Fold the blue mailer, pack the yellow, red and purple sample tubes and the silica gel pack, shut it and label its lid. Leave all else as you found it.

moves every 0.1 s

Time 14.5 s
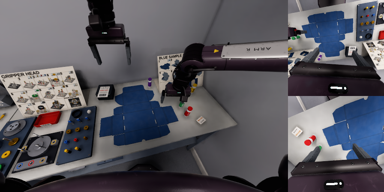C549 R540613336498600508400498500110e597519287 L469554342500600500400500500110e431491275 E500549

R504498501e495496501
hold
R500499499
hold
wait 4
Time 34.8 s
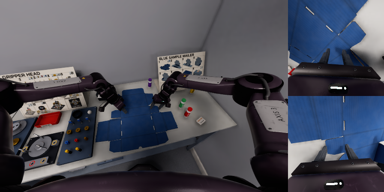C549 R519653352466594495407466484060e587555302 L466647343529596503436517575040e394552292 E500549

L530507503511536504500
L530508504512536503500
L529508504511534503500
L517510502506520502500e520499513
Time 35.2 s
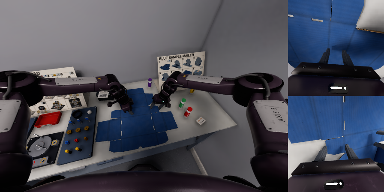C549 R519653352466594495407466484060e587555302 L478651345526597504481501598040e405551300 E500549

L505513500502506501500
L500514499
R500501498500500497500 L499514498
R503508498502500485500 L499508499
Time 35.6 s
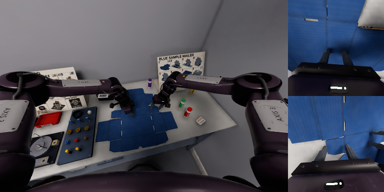C549 R520654352471596495406471484060e586556303 L479656345525597505483500599040e408553302 E500549

R506513498504500474500 L499506498500500500500
R503510498503500480500
R500505498
R498503498
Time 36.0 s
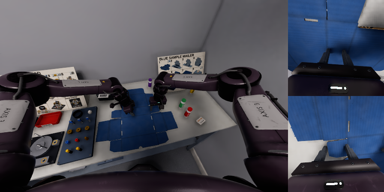C549 R520657352494600499402494483060e574554308 L479656346526597505483500599040e409554303 E500549

R496502497e494499502
R495502497e495500502 L499506498500500500500
R495500497
R495495497
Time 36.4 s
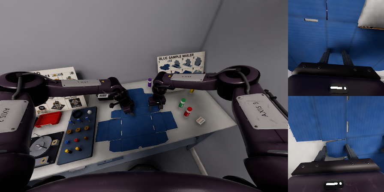C549 R519656352494600499402494483060e573552308 L479656346526597505483500599040e408553302 E500549

R497490499500500502500
R498491499
hold
R499499499499500501500
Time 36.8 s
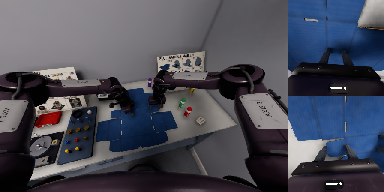C549 R519654352492600499402492483060e574551308 L479656346526597505483500599040e408553302 E500549

hold
hold
R496490499500500501500
R493481498500500503500
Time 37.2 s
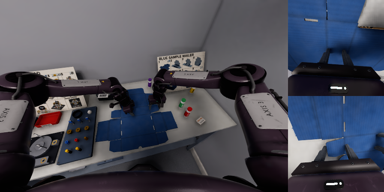C549 R518651351491600498402491483060e574551307 L479656345526597505483500599040e408553302 E500549

R490479498500500503500
R492483498499500503500
R504495501499500506500
R518509503499500509500
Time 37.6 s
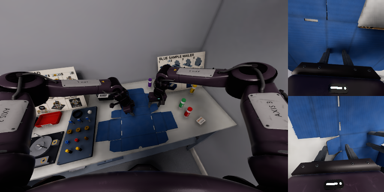C549 R518647352483599497403483483060e578549306 L479656346526596505483500599040e409554302 E500549

R519516502498500510500e521511493
R512515501498500510500
R504511500498500509500
R500508500499500508500 L498503498500499500500
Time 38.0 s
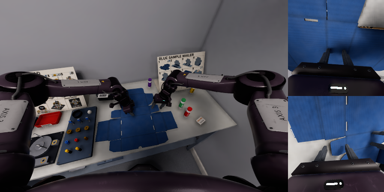C549 R521653352469595494406469484060e586553303 L479656345526597505483500599040e408553302 E500549

R499504499500500505500 L494487498498494500500
L489471497496486499520
L482472495495477498500e482489488
L475485493492469498500
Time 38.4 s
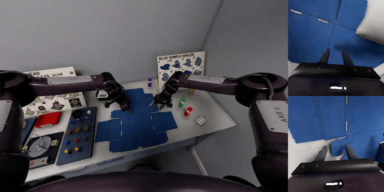C549 R521653351466594494407466484060e588555302 L472647344526596505458507590048e402550298 E500549

L472492494490466497500
L472494495490465497500
L474495494490465497500
L474494494490466497500
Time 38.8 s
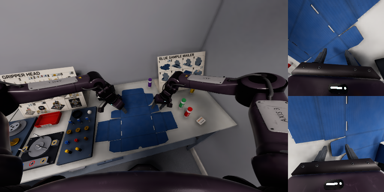C549 R522653352467594494407466484060e588555302 L461644342528596505418521554060e392552290 E500549

L473493494490466496500e482501482
L474494494490466495500
L474494494490466495500
L476499494490468496500
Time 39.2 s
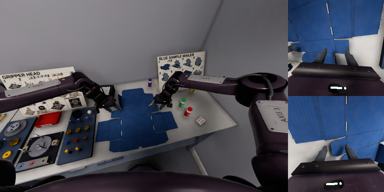C549 R522653352467594495407466484060e588555302 L449642340532594506405532502060e383553281 E500549

L485518496493478497500
L494537498496489498500
L499529500498496499500
L501511500500498500500
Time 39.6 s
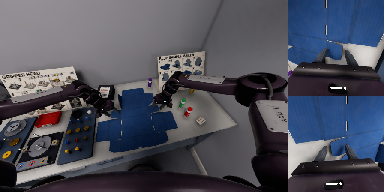C549 R522653352467594494407466484060e588555302 L446653339534594505407534484060e382559279 E500549

hold
L501499498
hold
hold
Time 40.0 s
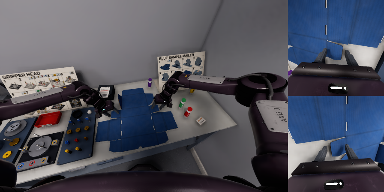C549 R522653352467594495407466484060e588555302 L446653339534594506407534484060e382559279 E500549

L501500499
hold
hold
hold
hold
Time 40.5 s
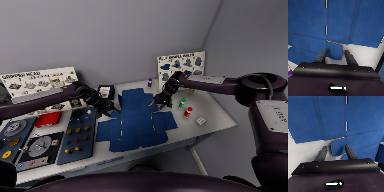C549 R522653352467594495407466484060e588555302 L446653339534594506407534484060e382559279 E500549

R493500498 L507500499e505498507
R486499497499501501500 L512499500499501500500
R488493497499500502500 L511493501500501499500
R493487497500500503500 L508486500500500498500
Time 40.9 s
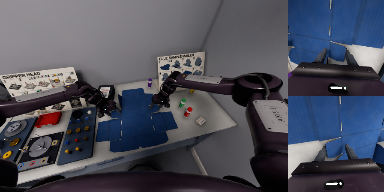C549 R517652351465593494408464485060e586556302 L450652339535594505408535484061e383559280 E500549

R490481497500500505500 L510480500501500496500
R488479496499500506500 L514478501501500495500
R484482496 L518480502501500496500
R481486496500500502500 L521484503501500497500
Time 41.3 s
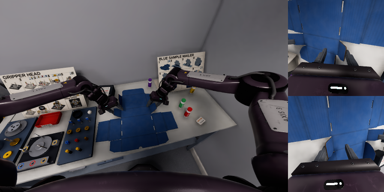C549 R511644350459591493410459485060e588554302 L456644341540591507410541485060e383557280 E500549

R480491496 L522490503
R481496496500500501500 L522496503500500499500
R481501495e486502506 L522502502e512501515
R481505495e485503506 L522507502e514502516
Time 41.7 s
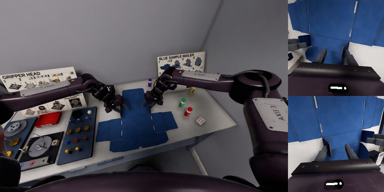C549 R502643348458591493411458485060e584554304 L465643342541591507410542485060e387557285 E500549

R483509496e485507506 L519510502
R485513496e485509506 L516513501
R489514497 L512515501
R493514498 L508515500
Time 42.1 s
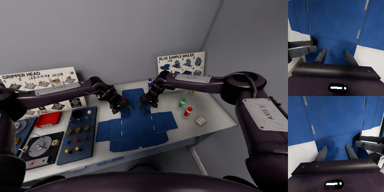C549 R496648348458591493411458485060e579557306 L472649343541591506410542485060e392559290 E500549

R497514498 L505515499
R499514498 L503514499
R501509498 L501509499
R501504498 L501504499
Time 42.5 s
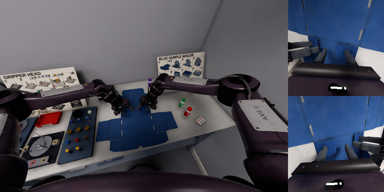C549 R495652349458591494411458485059e577559307 L473652345541591507410542485059e393562292 E500549

R501490499499500498500 L500490499499500502500
R502474499500500495500 L499474499498500505500
R504459499501500492500e494472503 L497460499499500508500
R509457501501500491490e490468502 L493458499498501511490
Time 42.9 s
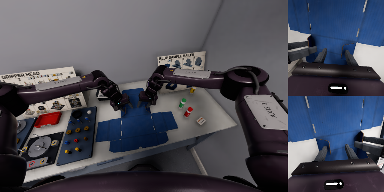C549 R497639347467594494407467485060e576552306 L471640343532595505407532484060e394556292 E500549

R517466519498501494500 L484469511494502516500
R527480540495502498500 L476484527490502520500e550470532
R531498551496501502500 L474496537492501519500e557471530
R531513551499500503500 L473502541498500518500e553479522
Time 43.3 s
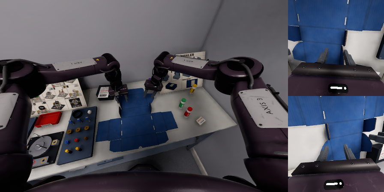C549 R508634365468594490406467488050e568546308 L461635356506600494401505484050e411544302 E500549

R528525544503499502500 L474504538502500516500e549490517
R522528536505499502500 L477503534504500513500e542501513
R513519520505499502500 L485502521504500508500e528504508
R504507506 L494501507e517505505
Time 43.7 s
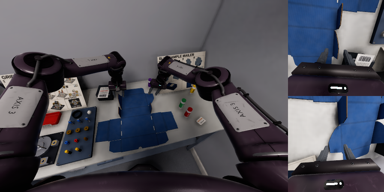C549 R516644379465594494408465485050e556555309 L453637368490599498402490484050e426542307 E500549

R502501499 L498499501501500501500
hold
R501500497
hold
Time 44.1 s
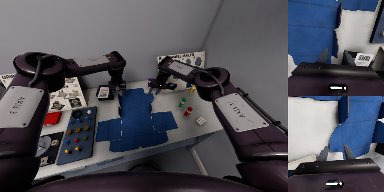C549 R516644380466594494408465485050e556555309 L453637369490599498402490484050e427542307 E500549

hold
hold
hold
R501500495 L500498498
hold
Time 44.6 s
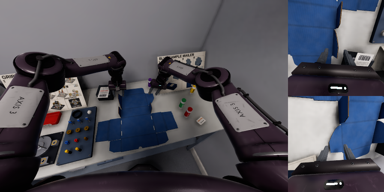C549 R516644379466594494407465485050e556555309 L453637369490599498402490484050e427542307 E500549

R500499495 L500499498
hold
R501499497
R502503497 L500507498
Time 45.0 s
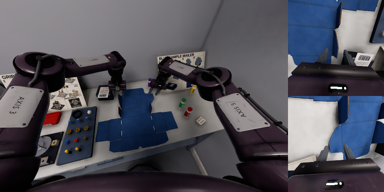C549 R516644379466594494407465485050e557555309 L453637369490599498402490484050e427542307 E500549

R502513497 L501522498500499501500
R501520497500500499500 L502533499
R498521497 L501537499
R497516497 L500531499
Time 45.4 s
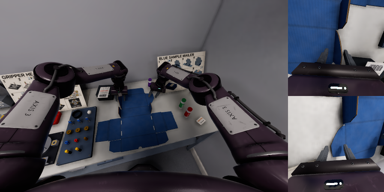C549 R515653379466594494407466485050e553561308 L453652368489599497402489483050e430550308 E500549

R498507496 L500519498
L501509498
L500507497
R500499496 L500506498
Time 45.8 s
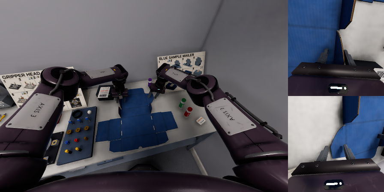C549 R515654379466594494407466485050e552562309 L453656369489599499402489483050e431554309 E500549

R495500496 L500506498
R492498496
R493491497500500502500
R494484497500500504500
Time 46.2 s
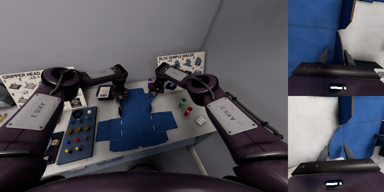C549 R512651379465593494408465485050e552562309 L453656370490599498402490483049e431555310 E500549

R490480496499499505500
R485480495499499505500
R480483494499500504500
R479487494 L500506497
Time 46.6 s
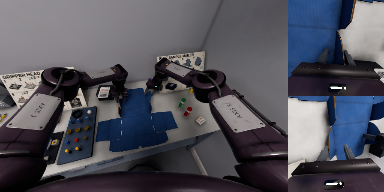C549 R506643378460591493410459485050e554558310 L453656370490599498402490483049e431555310 E500549

R478494494500500502500
R479500495
R479504495e484505499
R481508495e483507499
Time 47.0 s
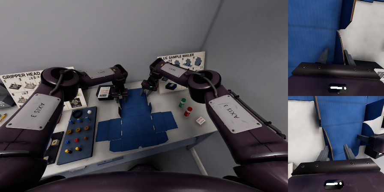C549 R497644376459591493410458485050e550558310 L453656370490599498402490483050e431555310 E500549

R483511495e482511497
R487514496e482513497
R491514497
R495514497 L500499498500500500500
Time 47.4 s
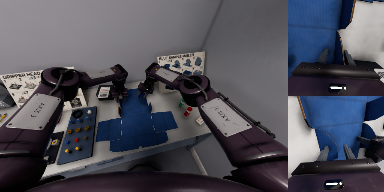C549 R491650375459591493411458485050e544562309 L453656370490600499402490483050e431555310 E500549

R498515497 L500486498500500498500
R500513497 L501477498501500494500e484485497
R502509497 L502480498503500486500e468487492
R502509497 L503488498503500481500
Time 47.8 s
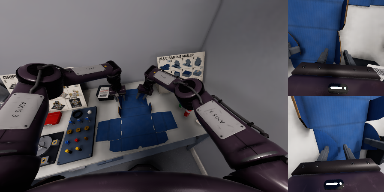C549 R490653376458591494411458485049e541565308 L453649369505600501402506483050e421550308 E500549

R502509497 L502492500503500479500
L503492501503500478500
L503491501503500478500
L506492501503500483500
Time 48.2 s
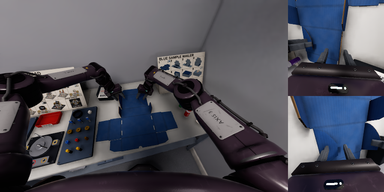C549 R491653376459591493410459485048e540565308 L455645370537593506408537484050e405553301 E500549

L513495502502500491500
L519498503
L521502504
L520507503
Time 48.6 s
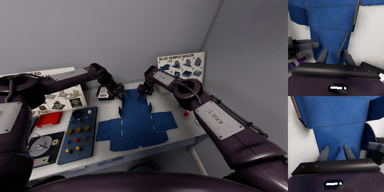C549 R491653376459591493410458485048e540565308 L463645371541591507410541485050e405555301 E500549

L516511502
L512513502
L510514501
L507514501
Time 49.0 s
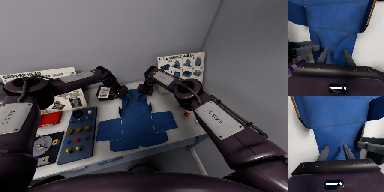C549 R491653376459591493410459485048e540565308 L467650372541591507410542485050e409558303 E500549

L504514500
L501512500
L500507500e505501503
R502500497499500499500 L500499500500500501500
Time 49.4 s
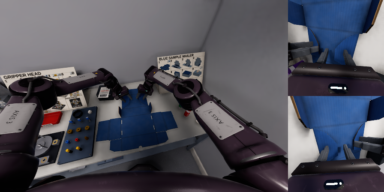C549 R491653376459591494410459485049e540565308 L468652372541591507410541485050e411559304 E500549

R503483497500500497500 L499483500499500504500
R505466498501500494500 L497467499499499507500
R508456498502500491500 L496458497499500509500
R508464495502500492500 L495465495499500508500
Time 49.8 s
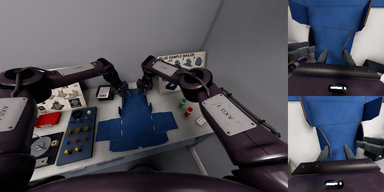C549 R492639375469595495406469484050e542555308 L466639371531595505406531484050e411551302 E500549

R506482495501500496500 L497482496499500505500
hold
hold
L501500500
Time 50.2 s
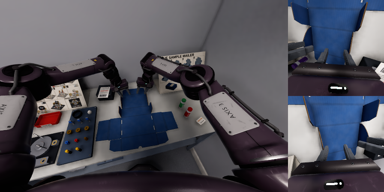C549 R493637375471596495406471484050e542552308 L466637371528596505406528484050e412548303 E500549

R501499496
hold
L502498497
hold
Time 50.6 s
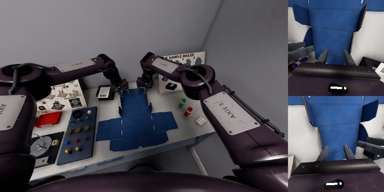C549 R493637375471596495406471484050e542552308 L466637371528596505406529484050e412548303 E500549

hold
hold
hold
R495504473502488498500 L495491476504514501495e484489491
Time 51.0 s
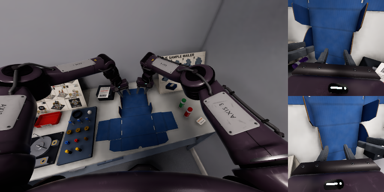C549 R493637374472596495406471482050e542552308 L466636369528596504405528487050e412548303 E500549

R488507450504475497540e529495504 L490484455508527502500e465482480
R486505442506471496540 L487484449510532501500e463485475
R485506442506471496540 L488490451509533501505e469489476
R485508444505471496540 L488497457508533501500e476493479
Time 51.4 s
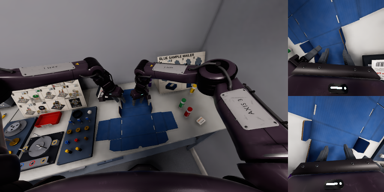C549 R486640350481598493422480441058e555548310 L460631349528596505410525537045e396541293 E500549

R485508447505471496540 L490503462508533501500e480496481
R486508447505471496540 L492508466509533500500e484498483
R486507446505471496530 L493512470509533499500e484503484
R485506446505472496500 L494517474509533498500e488507488
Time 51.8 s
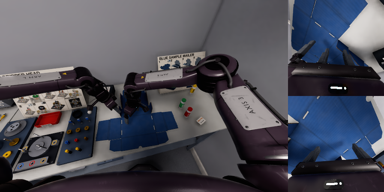C549 R479644326490599495455491411110e552545309 L456635335531595503441517579045e387540283 E500549

R485507446505472496500 L495523478509533497500
R486507447505472496500 L497528484510533496500e493517495
R486507447505472497500 L499530490510530496500e498518500
R486507449505473497500 L500519495507518498500e499509501
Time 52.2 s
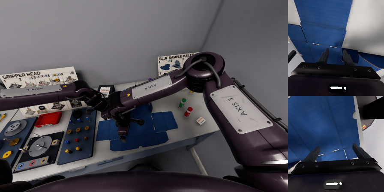C549 R472647303497600500497500400110e541542308 L455648329537593501483506598045e384546281 E500549

R488507454505475497500 Le500502501
R493504470503484498500
R498501487501494499500
R500499497
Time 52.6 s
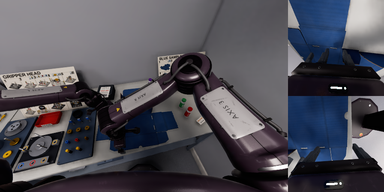C549 R469649293500600504517504402110e532542305 L455648330537593501485505599045e384547281 E500549

L501500500
hold
hold
hold
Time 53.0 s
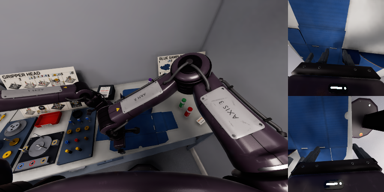C549 R469649293499600504516504401110e532542305 L455648329537593501485505599045e384547281 E500549

hold
R501500500
R502500501 L501500500
R502499501
R501499500
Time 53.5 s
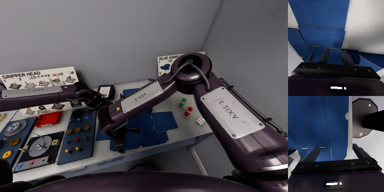C549 R469649293499600504516504401110e532542305 L455648330537593501485505599045e384547281 E500549

L501499499
hold
R500499499 L500499500500501500500
R498500500 L500499502500502500500
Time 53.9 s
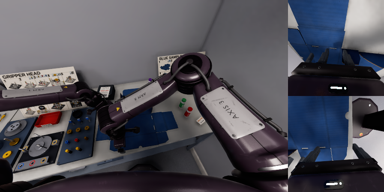C549 R469649293499600504516504401110e532542305 L455648330538593501486505599045e384547281 E500549

R497504501500501500500 L499504502
R498515501 L500515501500501500500
R500521500e497519501 L500520499
R501517500e502520503 L501516499
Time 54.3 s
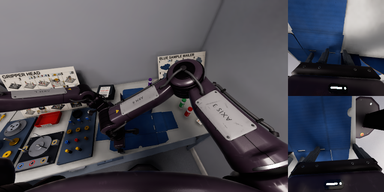C549 R468655294500600503516503401110e530546305 L455654330538593500487505599045e385549283 E500549

R501509501e502513502 L501509498
Re501505501 L501504497
R501502502 L501502495
R500501506 L502502492
